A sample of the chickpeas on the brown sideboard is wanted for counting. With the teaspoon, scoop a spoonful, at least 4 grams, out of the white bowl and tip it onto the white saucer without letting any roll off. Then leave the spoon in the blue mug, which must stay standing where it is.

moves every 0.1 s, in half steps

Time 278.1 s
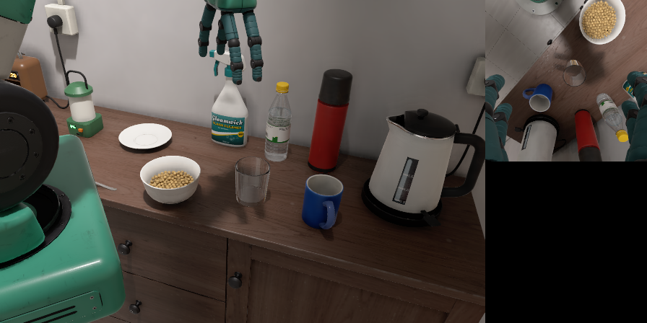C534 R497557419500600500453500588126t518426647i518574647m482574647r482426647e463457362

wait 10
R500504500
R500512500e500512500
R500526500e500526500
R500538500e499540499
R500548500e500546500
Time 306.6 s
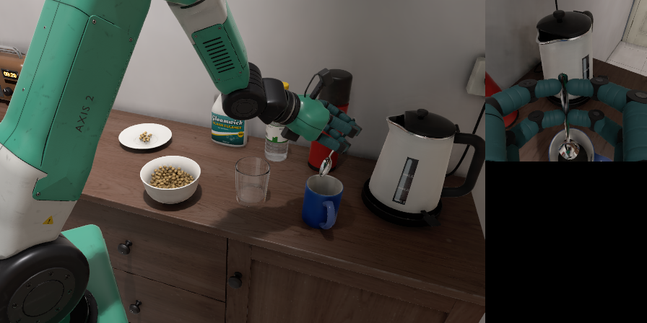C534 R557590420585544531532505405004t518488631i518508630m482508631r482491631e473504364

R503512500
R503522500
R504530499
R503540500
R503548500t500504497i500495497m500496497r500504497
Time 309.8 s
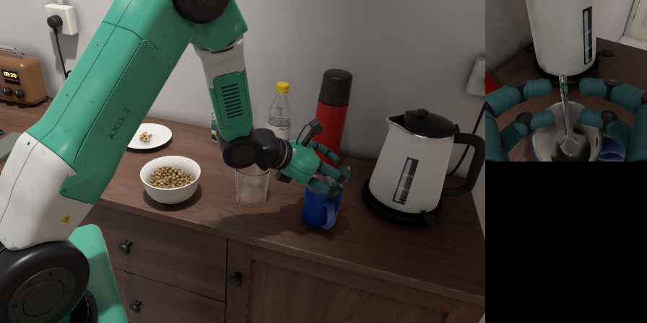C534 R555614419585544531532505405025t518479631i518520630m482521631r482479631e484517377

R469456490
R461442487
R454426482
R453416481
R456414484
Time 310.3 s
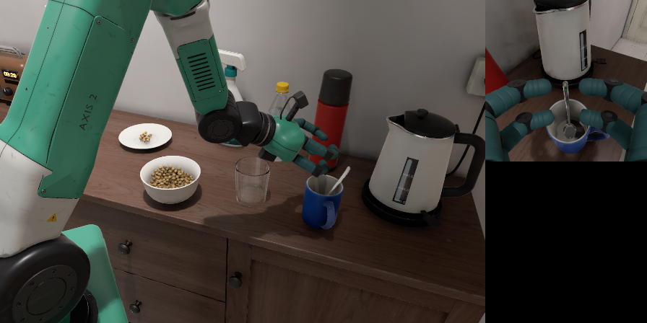C534 R547600416585543531532505405025t518479631i518520630m482521631r482479631e472506367

R460422485
R468440488
R478456493
R486474496
hold
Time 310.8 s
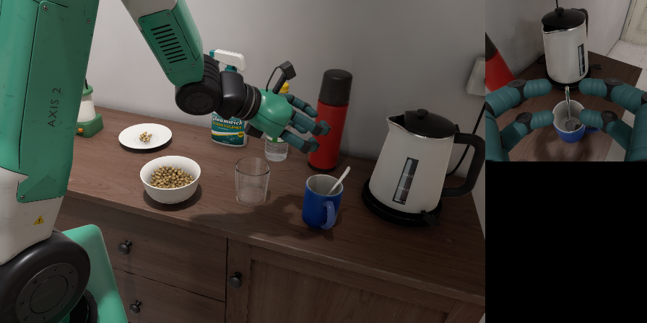C534 R539585413585544531532505405025t518479631i518520630m482521631r482479631e461498356

hold
R501500499
hold
hold
hold
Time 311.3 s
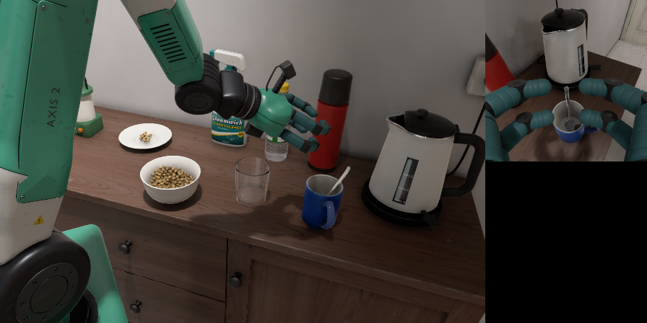C534 R539585413585544531532505405025t518479631i518520630m482521631r482479631e461498355

hold
hold
hold
hold
hold
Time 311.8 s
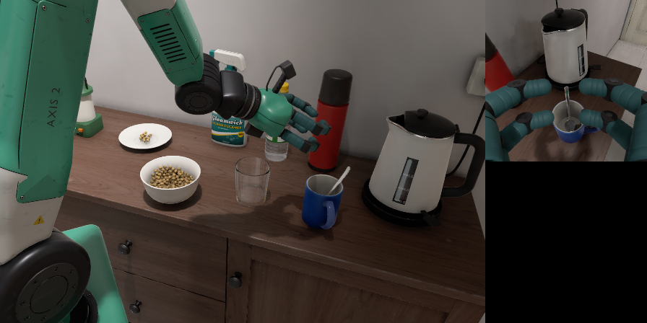C534 R539585413585544531532505405025t518479631i518520630m482521631r482479631e461498355

done
